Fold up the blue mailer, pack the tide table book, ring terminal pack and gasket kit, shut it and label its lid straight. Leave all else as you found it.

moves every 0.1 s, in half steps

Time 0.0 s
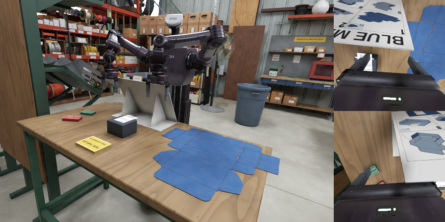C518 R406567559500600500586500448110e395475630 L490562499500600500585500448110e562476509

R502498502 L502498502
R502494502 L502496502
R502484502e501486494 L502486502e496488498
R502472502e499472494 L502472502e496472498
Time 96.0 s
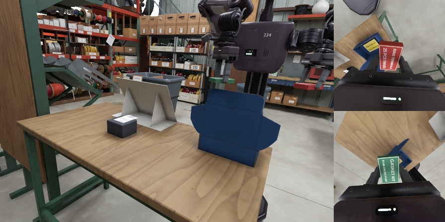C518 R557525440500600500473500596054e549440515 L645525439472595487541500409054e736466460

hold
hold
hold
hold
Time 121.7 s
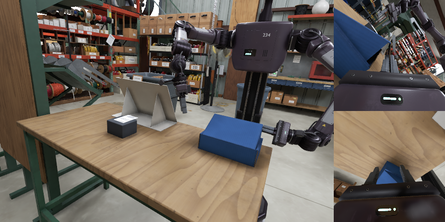C518 R525567462522597486497515599060e518468541 L614579462409489540533421551002e707516455

L491460489538500474500
L493446489547502469500
L493446489551502467500
L493446489551500467500
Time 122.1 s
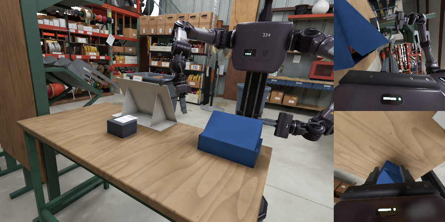C518 R525567462522597486497515599060e518468541 L612568459408496538511402518002e713504450

L493446489549500469500
L495462494532500479500
hold
hold
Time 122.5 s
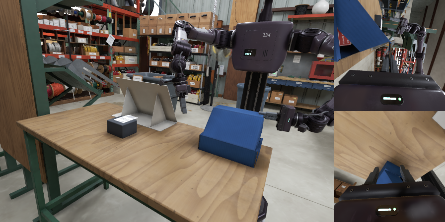C518 R525567462522597486497515599060e518468541 L611562457407500537499400498002e719496450

hold
hold
L502498502500502500500
hold
L502500502
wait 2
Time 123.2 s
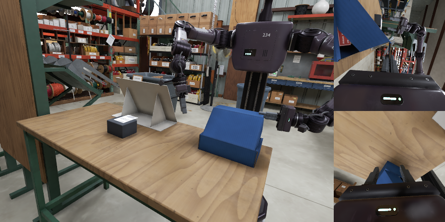C518 R525567462522597486497515599060e518468541 L611562457407500538499400498002e719496450

R530518475492476499500 L500496500504500498540
R559536448486450499500 L500492498506500497540
R571544439484442499500 L500494498504500498540
R570540437482442500500 L506496495502500498540
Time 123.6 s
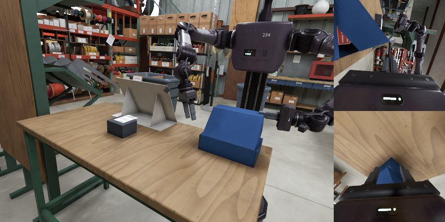C518 R533573455526595485474522594060e523472531 L611561457407501538497400495002e719495450

R571540441482444500500 L537494483504498496540
R569540443482444500500 L562486470511496487534
R569540443482444500500 L539474470525490468500
R567544448482446502500 L500466480537484448500
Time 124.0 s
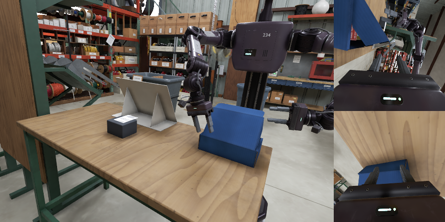C518 R551583439534593486434534567060e535479516 L619559451406509534485402484051e727488453

R552564471486462501500 L481464488542480438500
R532576495492478499500 L477464488542480436500
R513552505 L477464490542480436500
L479464492542480436500
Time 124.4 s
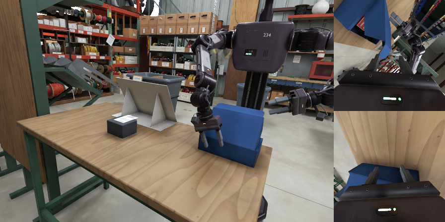C518 R559597435537592488422538549060e546489510 L615551447414542529449429450054e734478457

R498498504 L472468499536476434500
L459474510526470433500
L436486528502466440500e400460437
L420498542479466448500e361444429
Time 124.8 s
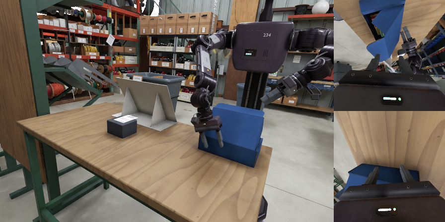C518 R559597435537592487422538549060e545489510 L608546448433570524439466429054e721471448

L422504545470470455500e336440439
L432504543468474463500
L437504540471476467500
L439498538473476468500
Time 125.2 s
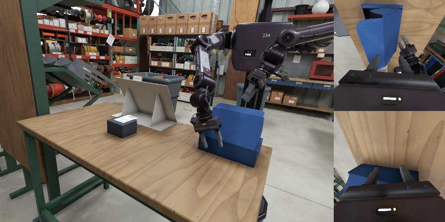C518 R559597435537592487422538550060e545489510 L590547457460591491445468423054e684459439

L441500538473476466500
L451500533477480472500
L470498525486488483500
L491498513493494493500
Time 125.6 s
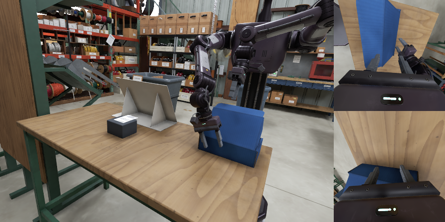C518 R558597436537592487422538550060e545489510 L579547463481594472450466420054e651454447

L502500504
hold
hold
hold
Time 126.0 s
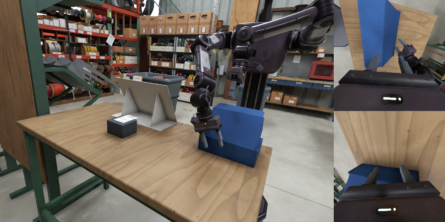C518 R559597435537592487422538550060e545489510 L579547463482594471450466420054e649454448

R505506514 L505516512
R512512521e499518506 L512534521
R514510523e495518511 L516542525
R512504519 L514538521
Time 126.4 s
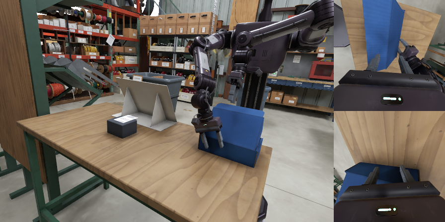C518 R561599438537592487422538550060e543491512 L581553466482594471450466420054e648457448

R507500511 L511524513
hold
R502498504
hold
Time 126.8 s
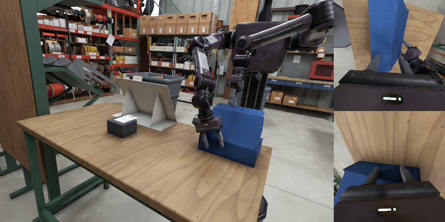C518 R561599439537592487422538550060e542491513 L582556468482594471450466420054e647459448

hold
hold
hold
L502498500
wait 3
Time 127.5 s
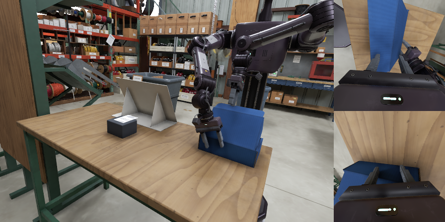C518 R561599439537592487422538550060e542491513 L582556467482594471450466420054e647459448

L505522506
L507544509e486522503
L507554507
L502554502
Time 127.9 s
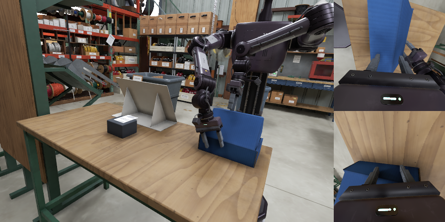C518 R561599439537592487422538550060e542491513 L583564469482594471450466420054e645463448

L497552492
L493550485
L486548475498500500500
L486546475
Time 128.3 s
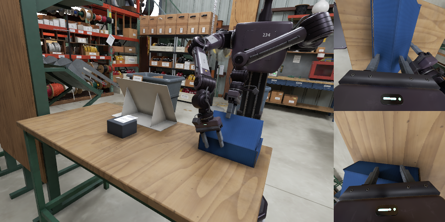C518 R561599439536592487422538549060e542491513 L582574467482594472450467420055e643470448

L497544492
L509544509498500500515
L511534515500500500500e492520503
L512528517506500497540e494512505
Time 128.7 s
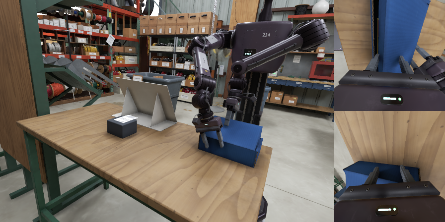C518 R561599439537592487422538549060e542491513 L582584467482594472450467420062e642475449

L516516523511500493538
L521510528515500491500
L516506521
R502498502 L509504511506500497500
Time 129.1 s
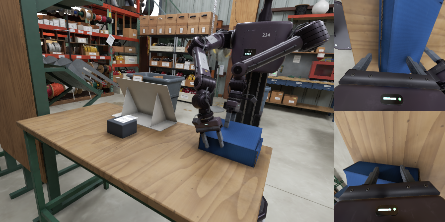C518 R561599440537592487422538550060e542491513 L584586471486597478448474418100e642476449

L507506509508500495500
L509510513511500493500
L509514513513500491500
L507516511513500491500
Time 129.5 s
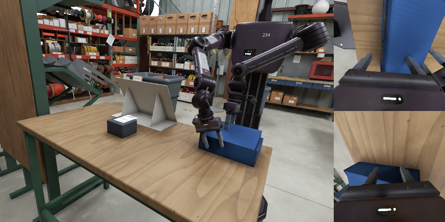C518 R561599439537592487422538550060e542491513 L585588472490598484448482417100e643478449

L507518509511500493500
L507518509510500495500
L505516508
L504512504
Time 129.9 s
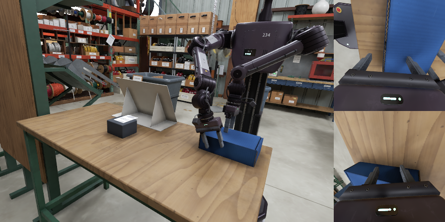C518 R561599439537592487422538550060e542491513 L586592473494599490447488416100e643481449

hold
hold
L502502504502500498500
hold
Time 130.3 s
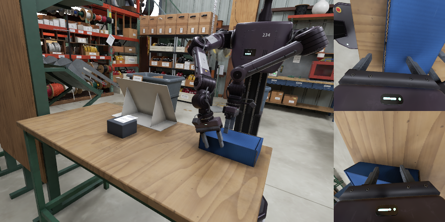C518 R561599439537592487422538550060e542491513 L586592474494599490447488416100e642481449

hold
R493476489 L502470502
R484448475 L500442496
R486414475 L483442471
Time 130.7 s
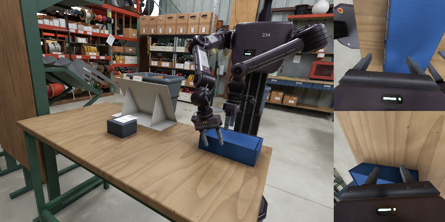C518 R559594436537592487422538550060e542488512 L586587473494599491447489416100e644478448

R493400485 L467462445e498470500
R495432494 L455480428
R500478502 L453492426
L471498452
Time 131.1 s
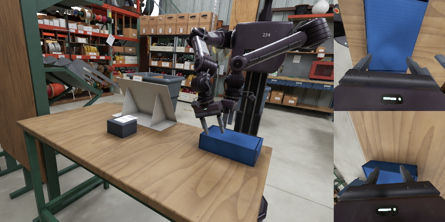C518 R558580434537592487422538550060e540480513 L577581459495599491447490416100e642474449

L493498485
hold
hold
L504498502
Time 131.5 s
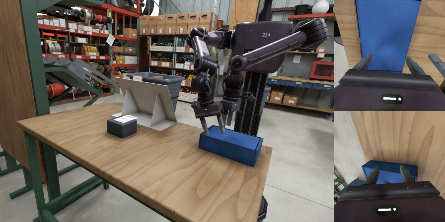C518 R558580434537592487422538550060e540480513 L576581457495599491447490416100e642474449

hold
hold
L502502500
hold
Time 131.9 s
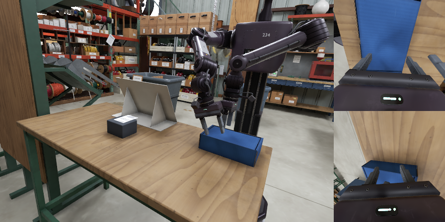C518 R558580434537592487422538550060e540480513 L576582456495599491447490416100e642474449

hold
hold
hold
B501498500
B503491500
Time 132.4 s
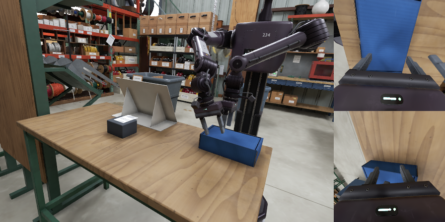C518 R558580434537592487422538550060e539480513 L575582457495599491447490416100e642474449

B507482499
B511473499
B515465499
R492500505 B518457498
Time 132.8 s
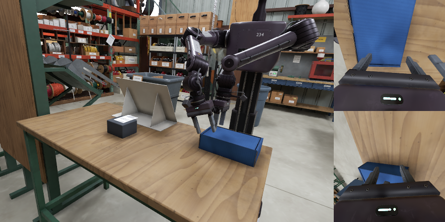C518 R546580436536592487422538550060e528480515 L564582458494599491447489416100e629474451

B520450498
B521446498
B523443498
B524441497
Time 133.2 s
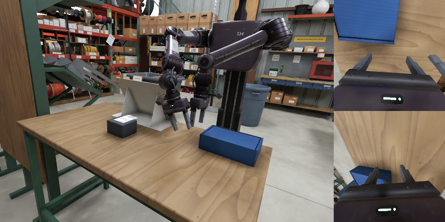C518 R520580441537592487422538550060e503480520 L538582463494599491446490416100e604474455

B524440497
B524441498
B523444498
B521448498
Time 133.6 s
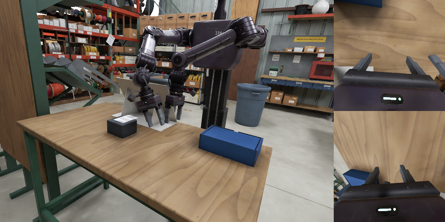C518 R491581446537592487423538551060e475480525 L509582469495599491446490417100e576474460

B518454498
B516460499
B513467499
B510476499
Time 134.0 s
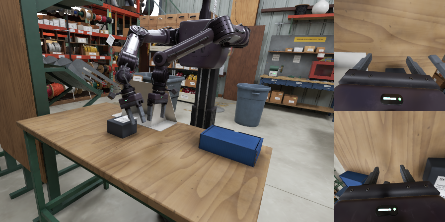C518 R472580451537592486423538551060e455479529 L490582473495599491445490417100e557474464

B506485499
hold
hold
hold
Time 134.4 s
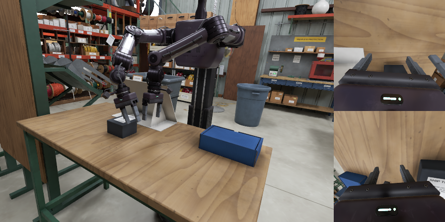C518 R467580451537592486423538551060e451479530 L486582474495599491445490417100e552474464

hold
hold
hold
R502498502 L492496517496522520460
